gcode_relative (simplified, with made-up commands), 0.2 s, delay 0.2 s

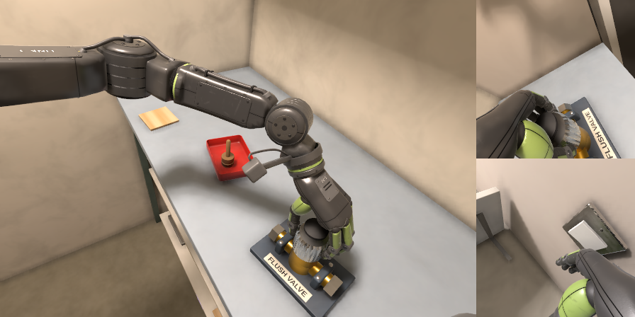R 589 -227 1212, 90 42 -7, 43 -87 25, 96, tips 15 -12 123, 21 106 124, 4 106 125, -13 107 122, -28 104 102. L 554 -22 923, -1 -1 -100, -31 95 -1, 49, tips 24 -16 124, 21 -80 126, 3 -79 125, -13 -75 122, -27 -76 109. Camera 290 -188 1359, 37 64 -67, 89 -46 6

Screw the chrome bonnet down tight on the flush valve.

T1 G91 G1 X-0.4 Y-0.3 Z0.0
T2 G91 G1 X0.1 Y-0.4 Z0.1 A-0.3 B-0.4 C-4.8 S31.0
T2 M100 (thumb) -2.3 0.7 -0.2
T2 M100 (middle) 0.1 1.5 -0.1
